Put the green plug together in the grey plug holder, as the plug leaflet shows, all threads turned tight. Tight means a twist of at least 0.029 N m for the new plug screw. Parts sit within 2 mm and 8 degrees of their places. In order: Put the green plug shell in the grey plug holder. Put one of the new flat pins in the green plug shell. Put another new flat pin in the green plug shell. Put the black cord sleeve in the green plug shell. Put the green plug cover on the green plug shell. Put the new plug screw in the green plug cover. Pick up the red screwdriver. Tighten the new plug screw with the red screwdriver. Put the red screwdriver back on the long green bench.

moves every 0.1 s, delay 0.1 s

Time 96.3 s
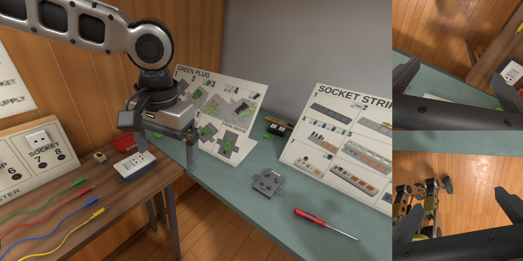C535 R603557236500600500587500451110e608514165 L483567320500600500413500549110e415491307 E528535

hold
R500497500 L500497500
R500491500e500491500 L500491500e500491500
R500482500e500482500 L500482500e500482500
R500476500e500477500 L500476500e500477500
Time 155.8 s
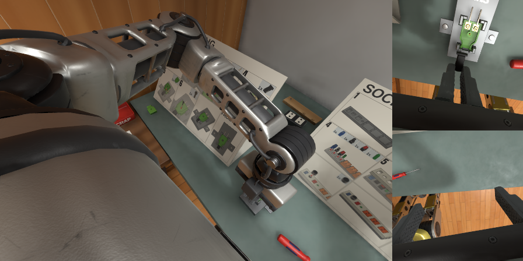C553 R600550208500600500569500428110e585509139 L532618287495600497557500418010e488546341 E546553

L502501500500500500497
L500500500500500499497
L500500500500500499497
L500500500500500500497
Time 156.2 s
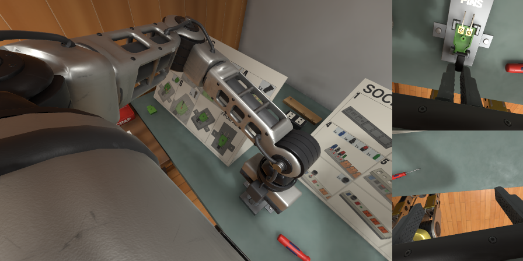C553 R600550208500600500569500428110e585509139 L534619286496600497557500418010e490547340 E546553

L500502500500500500497
L500509501500501500497
L500514501500501501497
L500514501500501501497
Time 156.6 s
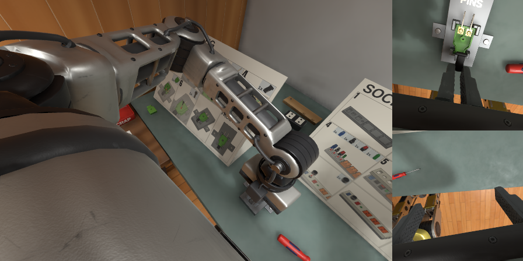C553 R600550208500600500569500428110e585509139 L534621287496600497557500418010e490548340 E546553

L500511500500501500497
L500509500500500499497
L500507500500500500497
L500504501500500500500
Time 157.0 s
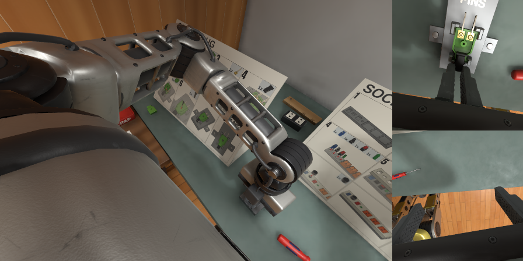C553 R600550208500600500569500428110e585509139 L534626287496600497556500417010e490550339 E546553

hold
hold
hold
hold
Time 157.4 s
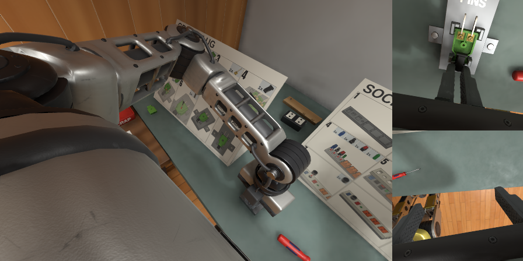C553 R600550208500600500569500428110e585509139 L535627287496600497556500417010e490551339 E546553

L500500500500500500497
L500499500500500500497
L500498500498500503497
L499498500496500506497
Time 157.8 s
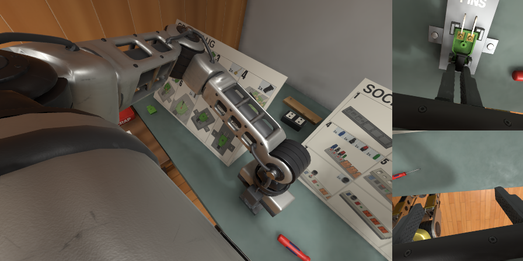C553 R600550208500600500569500428110e585509139 L534626287496600497556500417010e490551339 E546553

L499500501497500505497
L499502501499500502497
L499503501500500501497
L499504501500500500497
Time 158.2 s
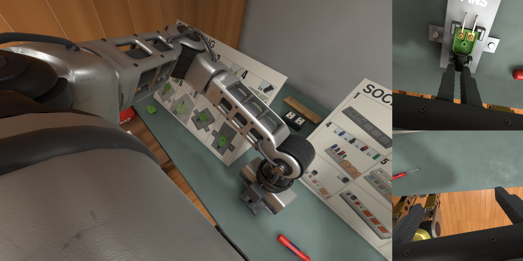C553 R600550208500600500569500428110e585509139 L534626287490599493556500417010e490551339 E546553

L500504501
hold
hold
L500502500500500500497
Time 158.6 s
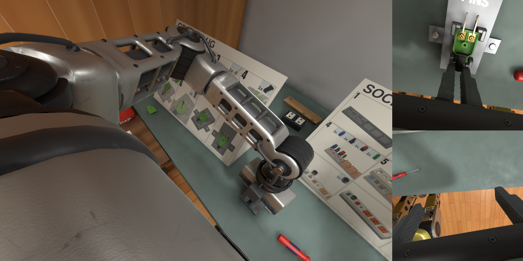C553 R600550208500600500569500428110e585509139 L534627287490599493556500417010e490551339 E546553

L500502500500500500497
hold
L500502500500500500497
L500502500500500500497
hold
L500501500500500500497
L500500500500500500510
hold
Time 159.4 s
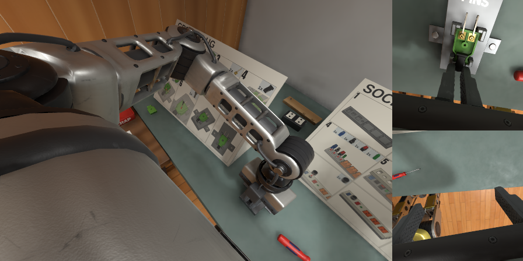C553 R600550208500600500569500428110e585509139 L534627287490599494556500417010e490551339 E546553

hold
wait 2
L500498500
L500495500
L500494500
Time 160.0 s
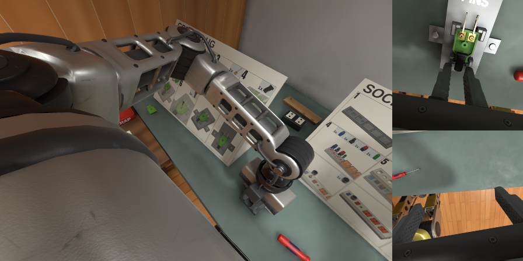C553 R600550208500600500569500428110e585509139 L534627287490599493556500417020e490551339 E546553

L500493500
L500485500e501489503
L498477502500501500503
L489475512500506499500
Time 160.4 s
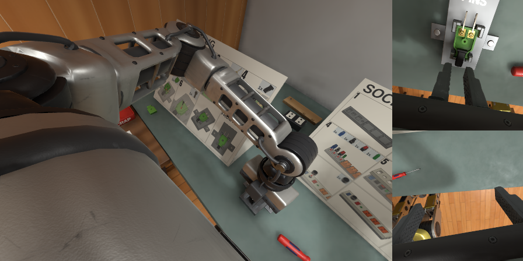C553 R600550208500600500569500428110e585509139 L534622287490599493556500417020e490548339 E546553

L479478524500512499500
L471487534499517499500
L466496538499520499505
L464500539500520499500
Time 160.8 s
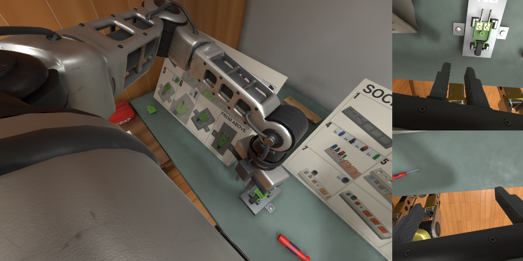C553 R600550208500600500569500428110e585509139 L526614296491599495542499409023e479541345 E546553

L464500539500520499503
L464500540500520499500
L464500540500521499503e446486497
L465500540500521499500
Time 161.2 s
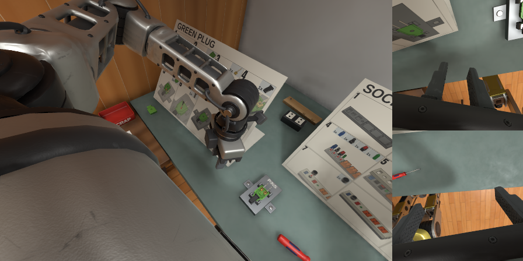C553 R600550208500600500569500428110e585509139 L511613313492600497514498401031e455536348 E546553

L465500540499520499503
L464501539499520499500
L464501539500521498503
L465500540500521498500
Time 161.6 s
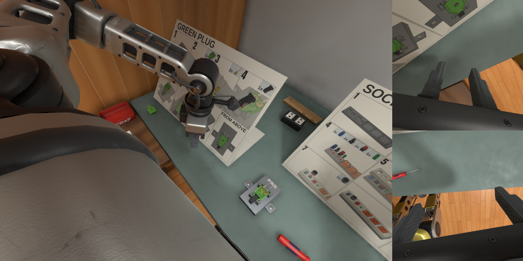C553 R600550208500600500569500428110e585509139 L496614330494600498484497401037e433532343 E546553

L465500540500521499500
L465500540500521499500
L465500539500521499500
L464500539500520499500
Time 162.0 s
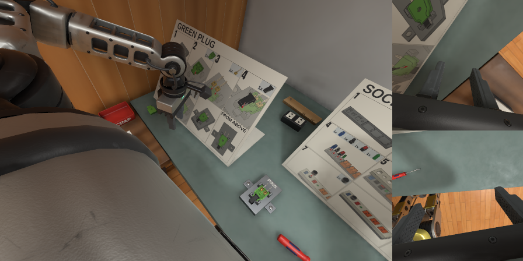C553 R600550208500600500569500428110e585509139 L481614347496600500455498411040e418531335 E546553

L465500539500520498500
L465500540500521498500
L465502538500521499500
L469509534500518499500
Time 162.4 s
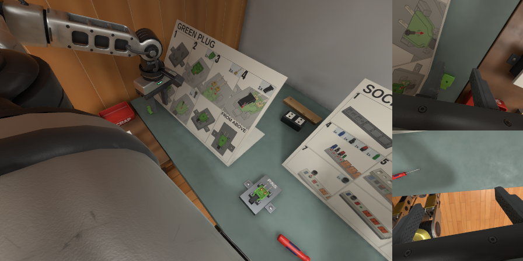C553 R600550208500600500569500428110e585509139 L466614364499600500431499428040e411530329 E546553

L475517528500515499500
L486522516500509500500
L496521506
L500513500
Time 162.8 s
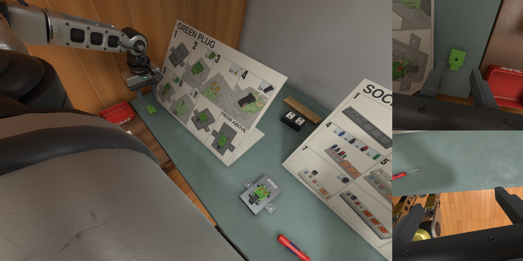C553 R600550208500600500569500428110e585509139 L455620376500600500417500444040e412530330 E546553

L500505500
hold
hold
L500506501
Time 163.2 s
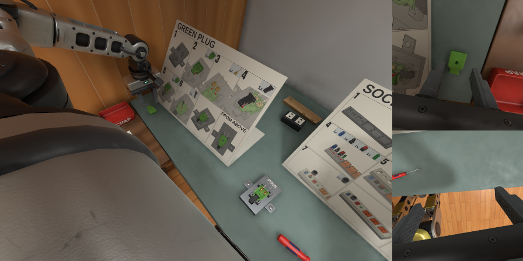C553 R600550208500600500569500428110e585509139 L455623376500600500417500444040e413531331 E546553

L500513501
L500516501
L500515501
L500513501
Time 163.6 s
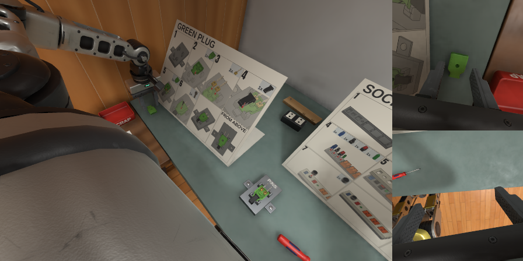C553 R600550208500600500569500428110e585509139 L455628377500600500417500445040e415532333 E546553

L500511501500501499500
L500506500
L500502500500500500500
hold
